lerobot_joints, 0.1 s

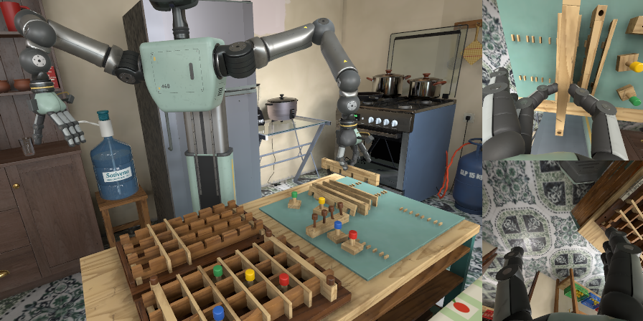R joints 133 45 -128 114 -73 24 63, 483 -269 349, 0 0 -100, 0 100 0, 126, tips 0 -75 145, 23 74 147, 0 74 147, -23 74 147. L joints 60 126 -102 113 -51 -1 -150, 96 641 145, -4 6 -100, 70 -71 -7, 12, tips 0 17 145, 23 -88 141, 0 -13 146, -23 -83 143. Torso joints 834. Base. Camera 1210 512 542, -92 -24 -32, -23 97 -6
{"right_j1.pos": 132.8, "right_j2.pos": 45.1, "right_j3.pos": -128.0, "right_j4.pos": 114.0, "right_j5.pos": -73.5, "right_j6.pos": 24.2, "right_j7.pos": 62.5, "right_grip.pos": 100, "right_thumb_x.pos": 0.0, "right_thumb_y.pos": -75.3, "right_thumb_z.pos": 145.1, "right_index_x.pos": 23.0, "right_index_y.pos": 73.7, "right_index_z.pos": 146.7, "right_middle_x.pos": 0.0, "right_middle_y.pos": 73.7, "right_middle_z.pos": 146.7, "right_ring_x.pos": -23.0, "right_ring_y.pos": 73.7, "right_ring_z.pos": 146.7, "left_j1.pos": 59.6, "left_j2.pos": 126.3, "left_j3.pos": -101.9, "left_j4.pos": 113.2, "left_j5.pos": -51.1, "left_j6.pos": -0.9, "left_j7.pos": -149.5, "left_grip.pos": 10, "left_thumb_x.pos": 0.0, "left_thumb_y.pos": 17.0, "left_thumb_z.pos": 144.5, "left_index_x.pos": 23.0, "left_index_y.pos": -87.8, "left_index_z.pos": 140.7, "left_middle_x.pos": 0.0, "left_middle_y.pos": -12.7, "left_middle_z.pos": 146.3, "left_ring_x.pos": -23.0, "left_ring_y.pos": -83.0, "left_ring_z.pos": 142.9, "t1.pos": 834.5, "forward.pos": 0.0, "left.pos": 0.0, "turn_left.pos": 0.0}

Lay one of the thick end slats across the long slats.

{"right_j1.pos": 132.7, "right_j2.pos": 45.2, "right_j3.pos": -128.0, "right_j4.pos": 114.0, "right_j5.pos": -73.4, "right_j6.pos": 24.0, "right_j7.pos": 62.6, "right_grip.pos": 100, "right_thumb_x.pos": 0.0, "right_thumb_y.pos": -75.3, "right_thumb_z.pos": 145.1, "right_index_x.pos": 23.0, "right_index_y.pos": 73.6, "right_index_z.pos": 146.8, "right_middle_x.pos": 0.0, "right_middle_y.pos": 73.6, "right_middle_z.pos": 146.8, "right_ring_x.pos": -23.0, "right_ring_y.pos": 73.6, "right_ring_z.pos": 146.8, "left_j1.pos": 60.4, "left_j2.pos": 123.3, "left_j3.pos": -99.1, "left_j4.pos": 119.8, "left_j5.pos": -54.9, "left_j6.pos": -5.3, "left_j7.pos": -140.9, "left_grip.pos": 0, "left_thumb_x.pos": 0.0, "left_thumb_y.pos": 1.0, "left_thumb_z.pos": 137.9, "left_index_x.pos": 23.0, "left_index_y.pos": -86.8, "left_index_z.pos": 141.4, "left_middle_x.pos": 0.0, "left_middle_y.pos": 8.9, "left_middle_z.pos": 135.4, "left_ring_x.pos": -23.0, "left_ring_y.pos": -79.5, "left_ring_z.pos": 144.6, "t1.pos": 835.7, "forward.pos": 0.0, "left.pos": 0.0, "turn_left.pos": 0.0}
